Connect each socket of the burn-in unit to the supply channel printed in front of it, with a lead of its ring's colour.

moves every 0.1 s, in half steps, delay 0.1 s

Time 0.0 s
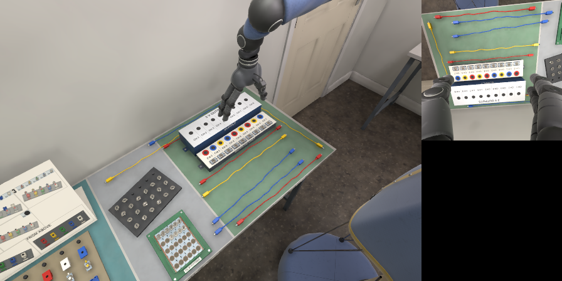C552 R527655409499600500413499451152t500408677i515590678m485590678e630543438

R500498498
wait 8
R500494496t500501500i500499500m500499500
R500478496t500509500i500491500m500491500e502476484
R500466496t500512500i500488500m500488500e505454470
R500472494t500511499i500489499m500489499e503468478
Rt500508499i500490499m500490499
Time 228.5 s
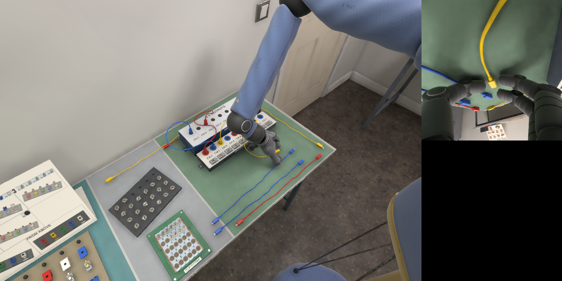C552 R570729407552582523491479597021t500478659i515521660m485521660e567575440

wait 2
R504496498t500502500i500498500m500498500
R504494498t500503499i500498499m500498499
Rt500506497i500495498m500495498
Rt500509496i500493497m500493497
Rt500500499i500499500m500499500
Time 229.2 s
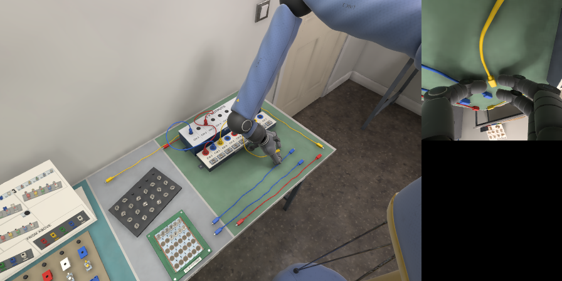C552 R570729407552582523491479597016t500481658i515519659m485519659e567575440

Rt500497502m500502501
Rt500495503i500503502m500504502
Rt500503502i500497501m500497501
Rm500496501
Rt500506500i500495500
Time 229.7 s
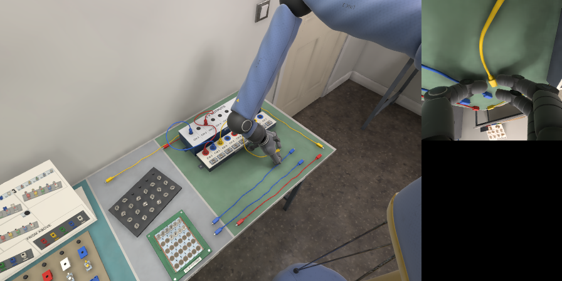C552 R570729407553582523491479597014t500481659i515517660m485518660e567575440

Rt500505500i500495500m500495500
Rt500499500i500501500m500495500
Rm500495500
Ri500500499m500495500
Rt500506497i500495498m500498498
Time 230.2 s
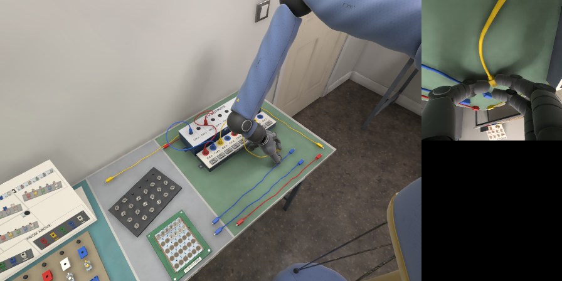C552 R570728407552582523491479597005t500485659i515515660m485510660e567575440

Rt500514492i500488494m500493494
Rt500520487i500483491m500488491
Rt500519486i500481489m500488492
Rt500519487i500478488m500491496
hold
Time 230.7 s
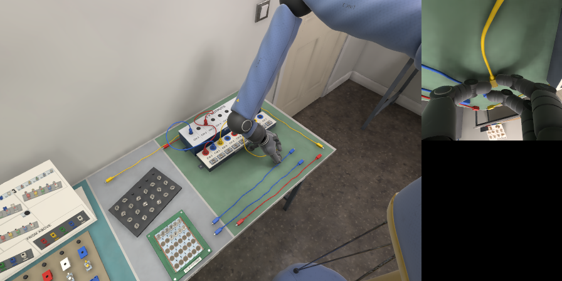C552 R570728407552582523491479597000t500488658i515516661m485501654e567575440

Rt500519487i500477487
R502498498t500519487i500476487m500493496
hold
hold
R502480498
R502452498t500520486i500475485m500492495
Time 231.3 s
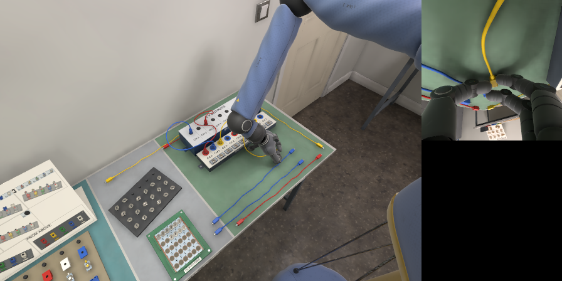C552 R570728406552582523491479597000t500489659i515516662m485500655e567575440

R502422498
R500396498
R496396502504504504500e547446521
R490412506510506512500e547450519
R488424506512508516500e540456515
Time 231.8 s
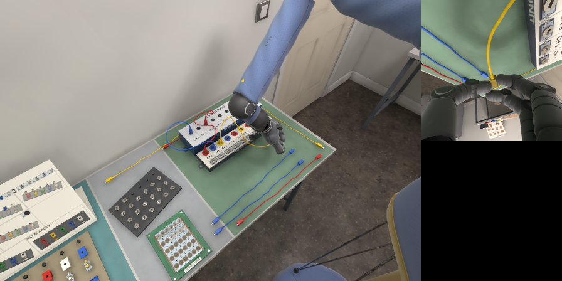C552 R570707407551583523492477597000t500489659i515516662m485500656e578563445

R486428508514510516500
R477430519521516527500e544446511
R465432529527522541500e558444512
R453436537530526551500e578458516
R445450546528530557500e597488517
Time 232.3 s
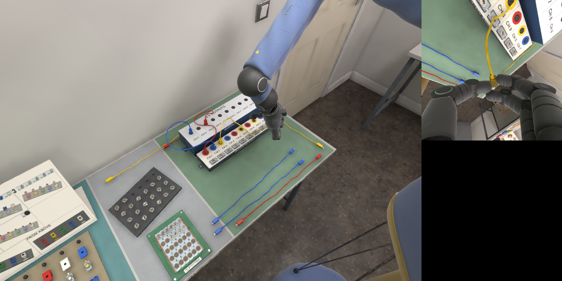C552 R563688413533589532513462592000t500489659i515516662m485500656e592549449

R439462552524530561500e613514517
R434472556520530565500e622534514
R432480558516530568500e636544506
R436488558510528566500
R441494552506524562500t500520486i500474484
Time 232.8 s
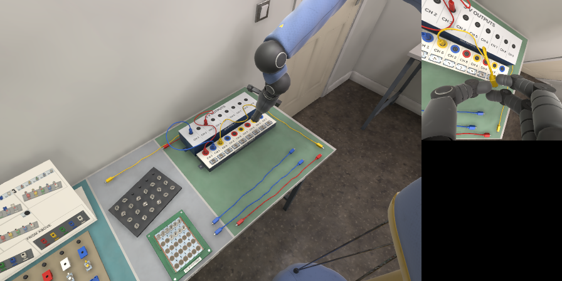C552 R545679428492588546560467573000t500489659i515516662m485500656e621551453

R455500541502518552500
R465504533499514544500e631550480
R469504531499512540500e615536479
R467510535497512542500
R473518531497510536500
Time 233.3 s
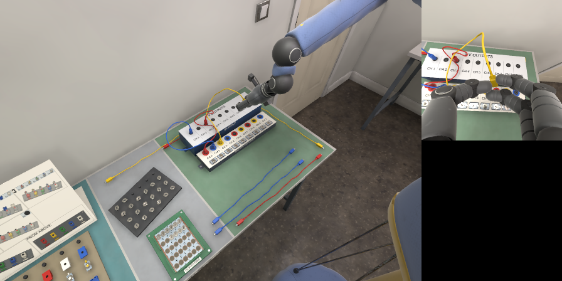C552 R532680439464578551581499559000t500489659i515516662m485500656e649563450

R477526527495508532500
R475530527495506532500e518498495
R481544523497504524500
R484560516500500512500
R488560510
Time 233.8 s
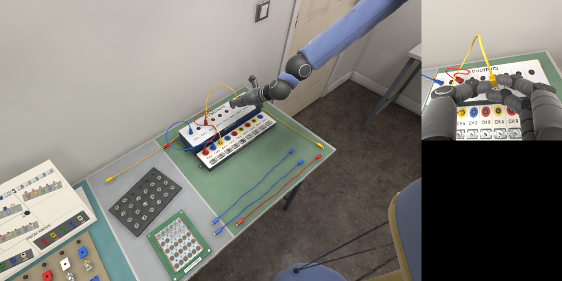C552 R524688447448568552583524551000t500489659i515516662m485500656e655564449

R494548506
R500526502
R504508498
hold
hold
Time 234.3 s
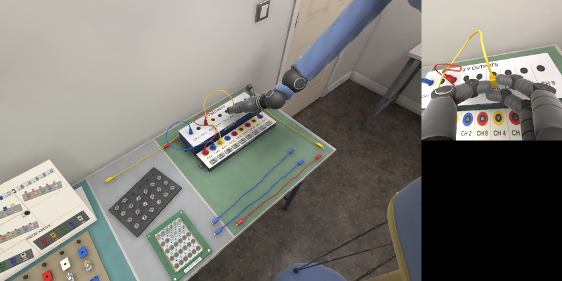C552 R522699450447567552582525552000t500489659i515516662m485500656e643564451

hold
R488500508
R477502521e482502501
R469506527e476506501
R469508527502500498500t500519487i500473483e472508501
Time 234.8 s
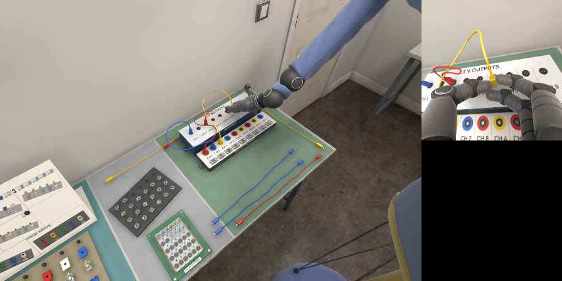C552 R519700452447567552582525552000t500489659i515516662m485500656e641564451

R475512523e470512501
R480514517e474512501
R488514508e478512501
R494512506e484510500
R498506502
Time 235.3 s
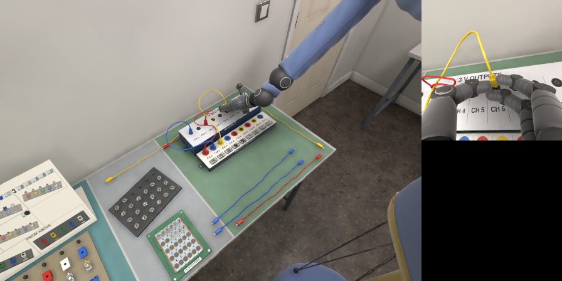C552 R513704458447567552582524552000t500489660i515516662m485500656e634566452

R502500498
hold
hold
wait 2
R500498498
R502500498
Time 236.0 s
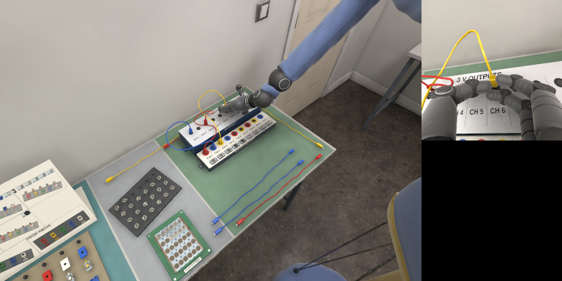C552 R512705458447567552582524552000t500489660i515516662m485500656e633567452

R502500498
R502500496
hold
R504498496
R504498496
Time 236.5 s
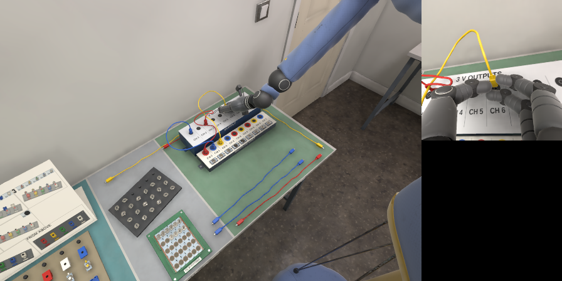C552 R512706458447567552582524552000t500489660i515516662m485500656e633567452

R504498496
R504498496
R504498494500500498500
R504498494498500494500
R506496494498500492500
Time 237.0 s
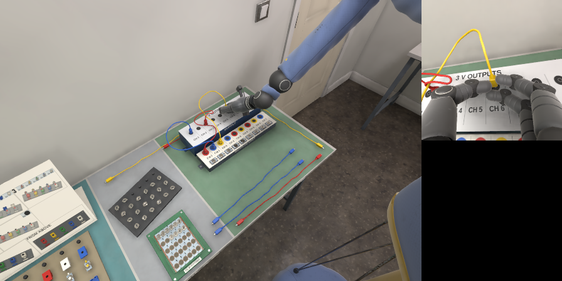C552 R513707458448567552582523552000t500489660i515516662m485500656e633568452

R506496494498500492500
R506498492498500492500
R506498494498500492500
R504498496
hold
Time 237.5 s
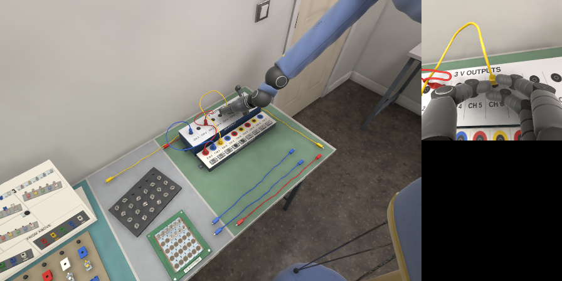C552 R514707456452572551583519552000t500488660i515516662m485499656e633567452

hold
hold
Rt500520487i500473482m500492494
hold
hold
R502500498
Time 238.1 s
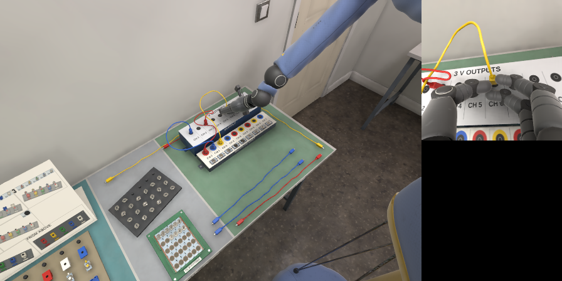C552 R514707456453572550584518552000t500488660i515515662m485499657e632567452

R502502498
R504504498
R504506498
hold
hold
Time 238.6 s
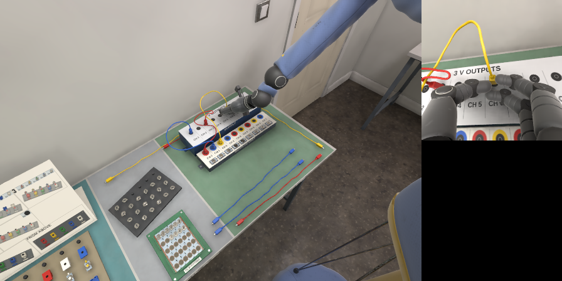C552 R514708456453572551584518552000t500488660i515515662m485499657e632567452

hold
R502506498
R502508498
R502510500
R502508500498500498500
R502506498494500494500t500523483i500476488m500492494
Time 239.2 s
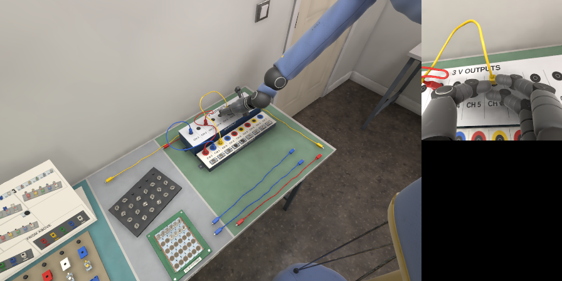C552 R514709456453572551584518552000t500488661i515515661m485499657e631567452

R502506498490500490500
R502508498488500488500
R502506498488500488500
R502506498492500490500
hold
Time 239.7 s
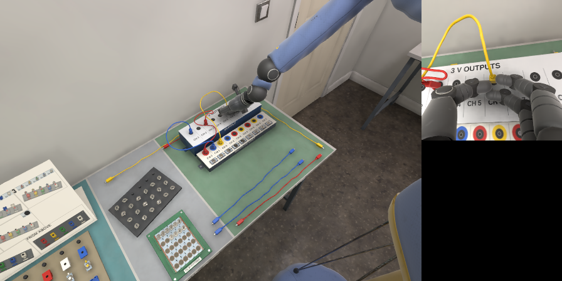C552 R514709456460581543585516550000t500489660i515516662m485499657e630566452

hold
R502504498t500517488i500481491m500494495
R502500498t500506496i500493497m500498498
R502498498t500499500i500501500m500501500
R502494498t500498500i500502500m500502500
Rt500496500i500504500m500504500
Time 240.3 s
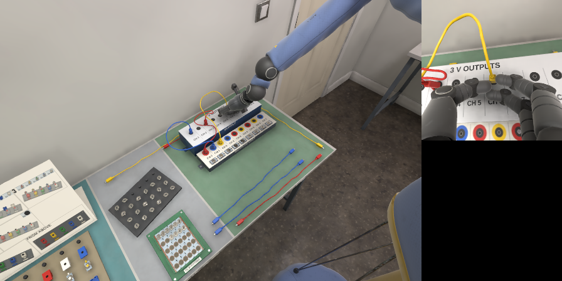C552 R515709456461581543585515550000t500488660i515516661m485500657e630566452

R502488496t500495500i500505500m500505500
R510470488t500489500i500510499m500515501
R519446475t500492499i500505499m500517503
R531424459502498496500i500501499m500514503
R540416445504494488500i500497499m500508502
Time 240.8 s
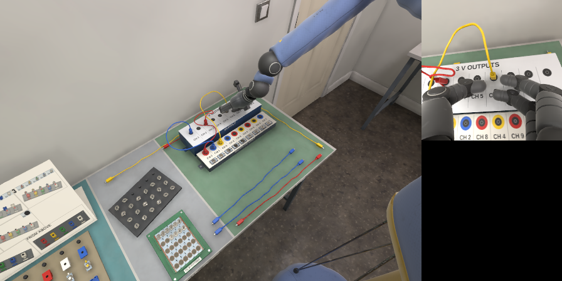C552 R517701453461582543585514550020t500478660i515524661m485515659e635564452

R542434435505486474500t500500499
R538456433509476460500
R536468429511470450500m500501500
R540474419508466442500e378496508
R544480419506466440500
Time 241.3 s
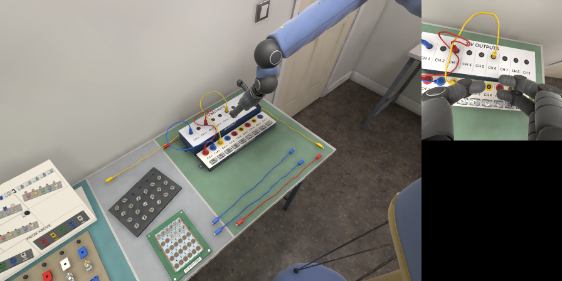C552 R529687434479588542573485567021t500477659i515522660m485520660e632563452

R532484441503474454500
R523492459499484470500
R519496469499490476500e440488498
R517498471499490478500e432472494
R513496472499490480500
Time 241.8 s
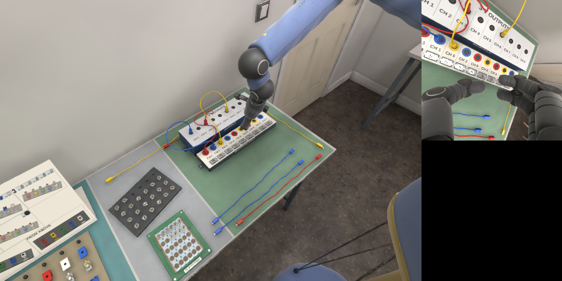C552 R537685421500591541549464579021t500477659i515521660m485521660e609561452

R513496472499488480500
R515498472497488480500e436458488
R525498457493482470500e415448480
R540502437489470454500e385456467
R552512426484464444500e379480462
